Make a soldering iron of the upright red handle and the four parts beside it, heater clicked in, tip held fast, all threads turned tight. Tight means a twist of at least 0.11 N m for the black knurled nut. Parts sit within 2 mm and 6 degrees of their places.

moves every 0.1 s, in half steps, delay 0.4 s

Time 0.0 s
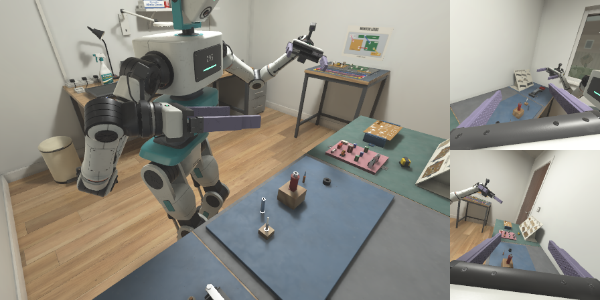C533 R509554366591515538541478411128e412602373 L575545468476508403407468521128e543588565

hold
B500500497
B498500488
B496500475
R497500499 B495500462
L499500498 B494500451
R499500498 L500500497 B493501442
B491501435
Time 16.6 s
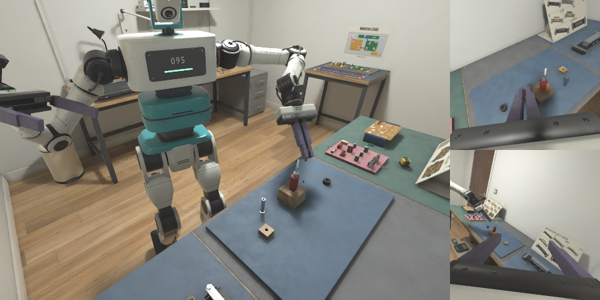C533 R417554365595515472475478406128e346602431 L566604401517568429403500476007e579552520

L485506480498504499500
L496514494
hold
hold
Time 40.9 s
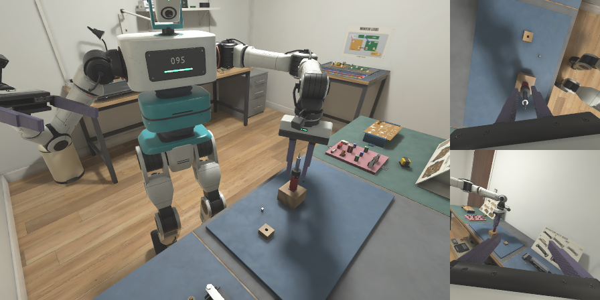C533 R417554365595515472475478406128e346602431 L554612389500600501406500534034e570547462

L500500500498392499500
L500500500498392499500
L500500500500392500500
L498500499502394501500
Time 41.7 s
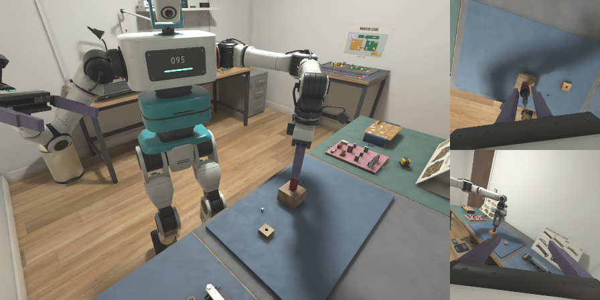C533 R417554365595515472475478406128e346602431 L554611389500600500471500404034e570548462

L500498500500392500500
L500498500500416500500
L500500500500460500500
hold
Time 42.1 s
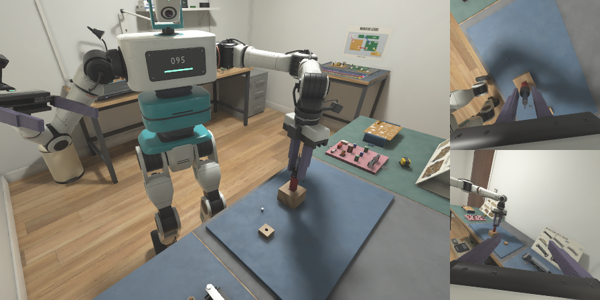C533 R417554365595515472475478406128e346602431 L554612389500600500549500413034e570548462

hold
L500500500502500501466
hold
hold
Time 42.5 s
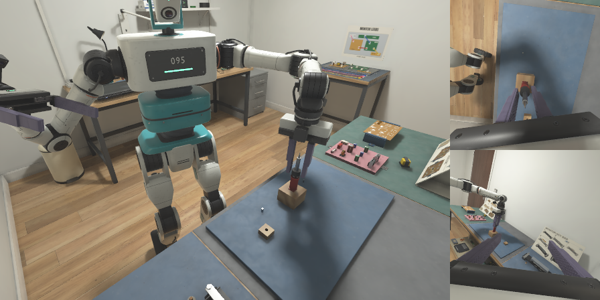C533 R417554365595515472475478406128e346602431 L554611389500600500584500446034e570548462

hold
hold
hold
L500500500500524500500
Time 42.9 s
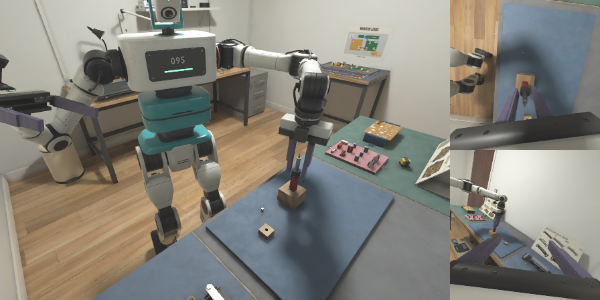C533 R417554365595515472475478406128e346602431 L554611388500600501584501446034e569548462

L500500500500568500500
L500500500500598500500
L500500500500606500500
L500500500500608500500
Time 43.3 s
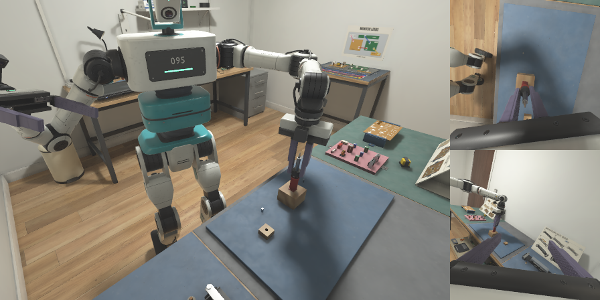C533 R417554365595515472475478406128e346602431 L554611389500600501583500444025e570548462

L500500500500608500500
L501500498500608500500
L501500498499608502500
L500500500499606502500
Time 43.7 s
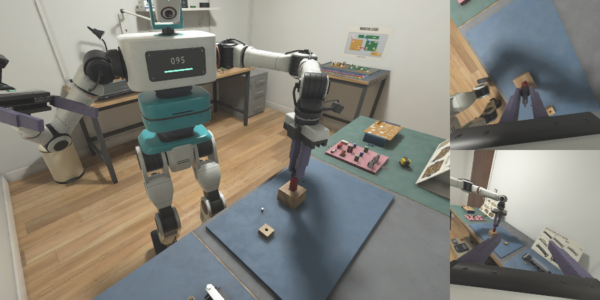C533 R417554365595515472475478406128e346602431 L554611389500600501526501403025e569548462

L500500500497606501500
L500500500498608499500
L501500498500608500500
L501500498500608500500
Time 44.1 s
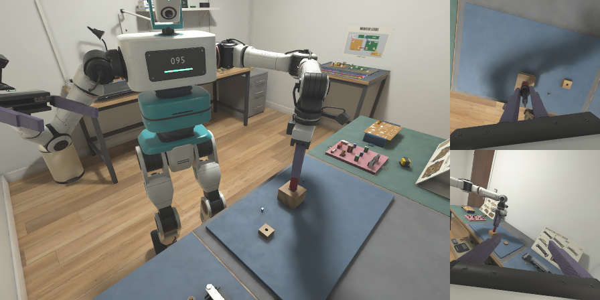C533 R417554365595515472475478406128e346602431 L554611389500600501448501415025e569548461

L501500498500608500500
L500500500500608500500
L500500500499608502500
L500500500499608502500
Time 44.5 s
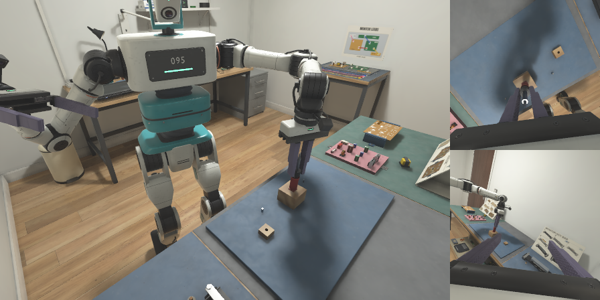C533 R417554365595515472475478406128e346602431 L554611389500600501402500478025e570548462

L500500500500608500500e501492503
L500500500500608500500
L500500500500608500500
L500500500500608500500
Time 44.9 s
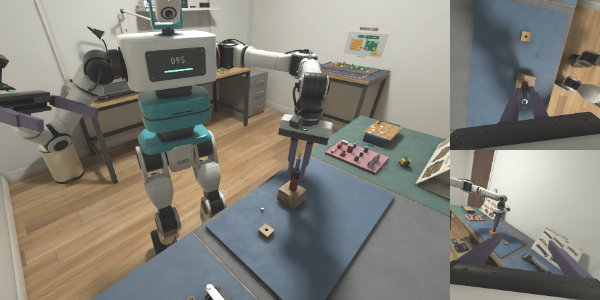C533 R417554365595515472475478406128e346602431 L554611389500600500417500556025e570547462

L500500500500608500500
L500500500500608500500
L500500500500608500500
L500502500500608500500
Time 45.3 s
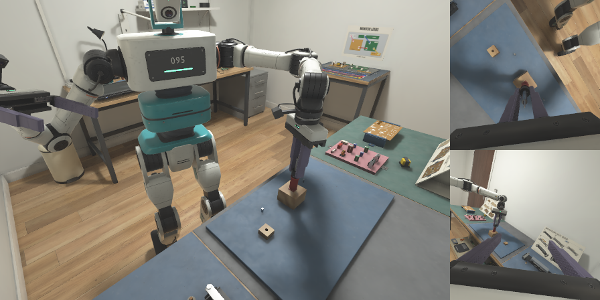C533 R417554365595515472475478406128e346602431 L554611389500600500483500599025e570546462

L500502500500608500500
L500500500501608498500
L500502500501608498500
L500502500500582500500
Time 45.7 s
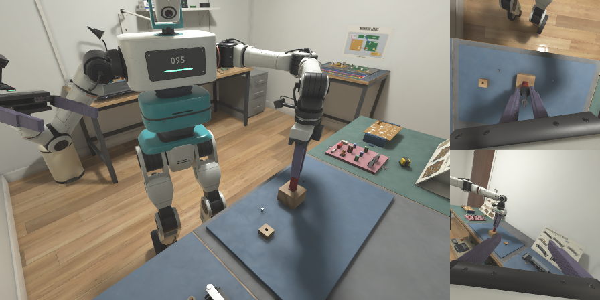C533 R417554365595515472475478406128e346602431 L554612389500600500552500586025e570547462

L500500500500540500500
hold
hold
L500500500500500500510
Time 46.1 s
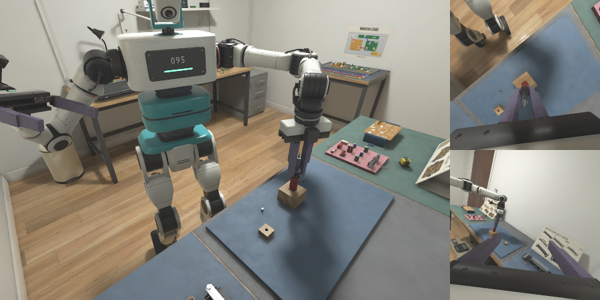C533 R417554365595515472475478406128e346602431 L554612389500600500599500514025e570547462

L500500500500500500509
hold
hold
hold
hold
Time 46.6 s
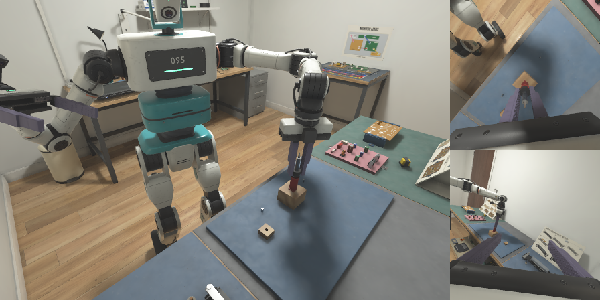C533 R417554365595515472475478406128e346602431 L554612389500600500600500504025e570547462

L500500500500492500500
L500500500500454500500
L500500500500414500500
L500500500500396500500
L500500500500394500500e501494498
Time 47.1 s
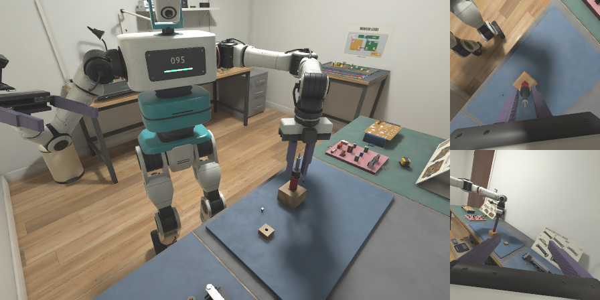C533 R417554365595515472475478406128e346602431 L554612389500600500600500504034e570547462

L501500498500394500500
L500500500500392500500
L500500500500392500500
L502500501500392500500
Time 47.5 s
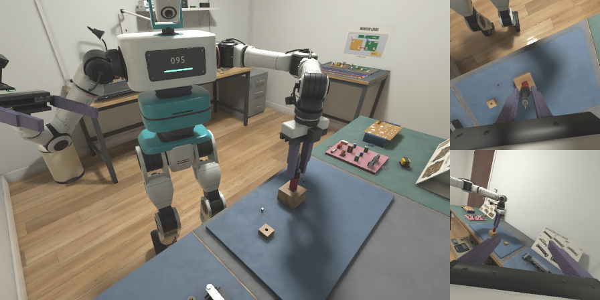C533 R417554365595515472475478406128e346602431 L554612389500600500584500554034e570547462

L500500500500392500500
L500500500500392500500
L500500500500392500500
L500500500500392500500
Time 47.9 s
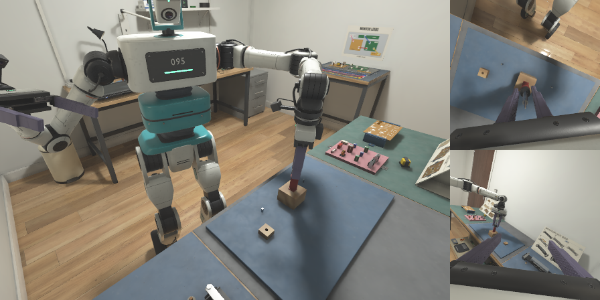C533 R417554365595515472475478406128e345602431 L554612389500600500519500598034e570546462

L498500499500392500500
L498500499500394500500
L500500500500394500500
L500500500500392500500
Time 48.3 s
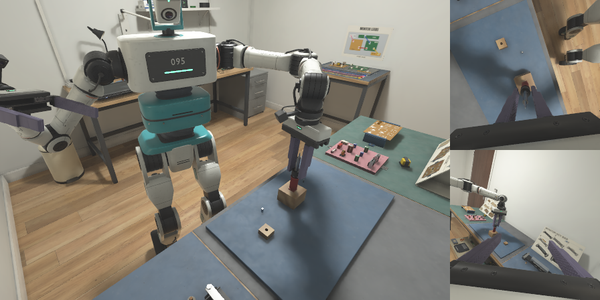C533 R417554365595515472475478406128e345602431 L554612388500600500442500581034e570547462

L500500500501392498500
L500500500501392498500
L500500500500392500500e501494503
L502500501500392500500
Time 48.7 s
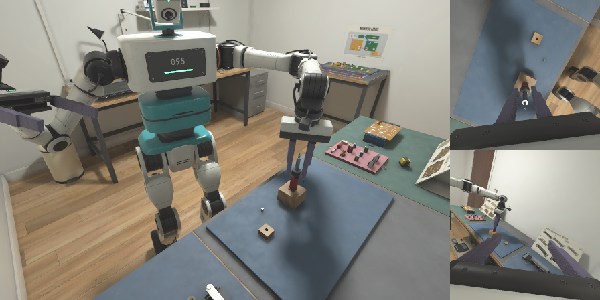C533 R417554365595515472475478406128e345602431 L554612388500600500401500515034e570547462

L502500501498392499500
L500502500501392498500
L500500500500392500500
L498498499500394500500
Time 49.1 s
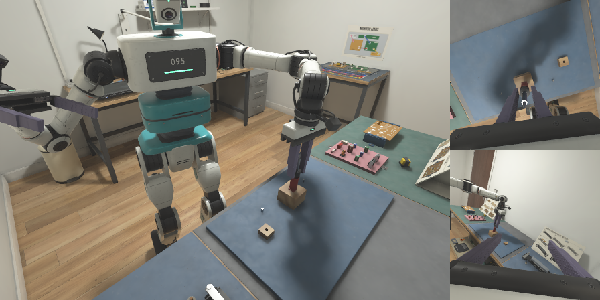C533 R417554365595515472475478406128e346602431 L554612388500600501421500438034e570547462

L500500500500394500500
L500500500500392500500
L500500500500392500500
L500500500500400500500
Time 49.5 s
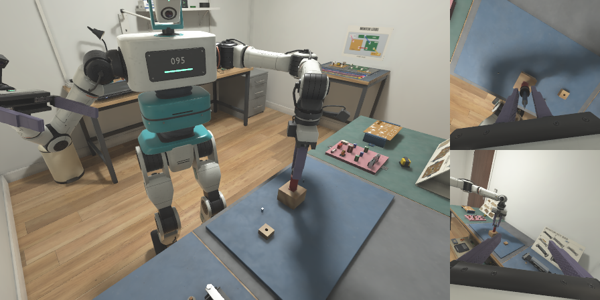C533 R417554365595515472475478406128e346602431 L554612388500600500491500400034e570548462

L500500500502438501500
L500500500502478501500
L500500500500496500500
L500500500500500500466
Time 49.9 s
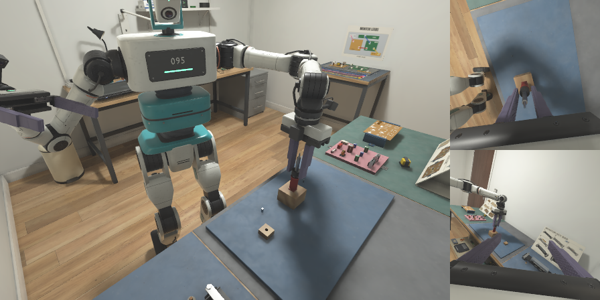C533 R417554365595515472475478406128e346602431 L554611388500600500566500425034e570548462

hold
hold
hold
L500500500500508500500
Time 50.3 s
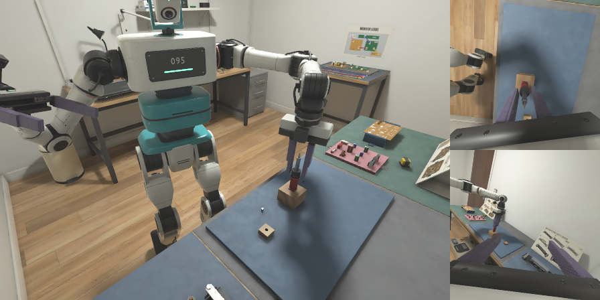C533 R417554365595515472475478406128e346602431 L554612388500600500584500446034e570548462

L500500500500546500500
L500500500500586500500
L500500500500604500500
L500500500500606500500
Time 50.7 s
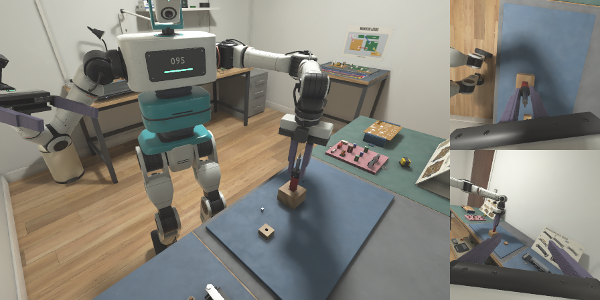C533 R417554365595515472475478406128e346602431 L554612388500600501584501446025e569548462

L500500500500608500500
L500500500500608500500
L500500500500608500500e501492503
L500500500500608500500
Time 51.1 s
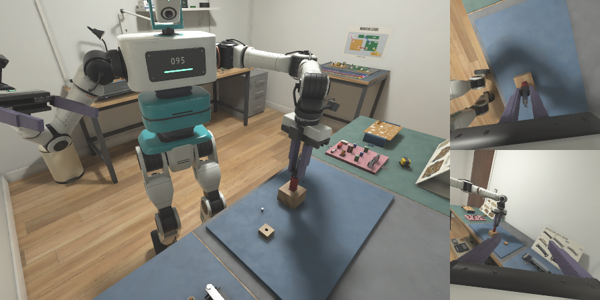C533 R417554365595515472475478406128e346602431 L554612388500600501545501411025e569548461

L502500501500608500500
L502500501500608500500
L501500498500606500500
L501500498500606500500
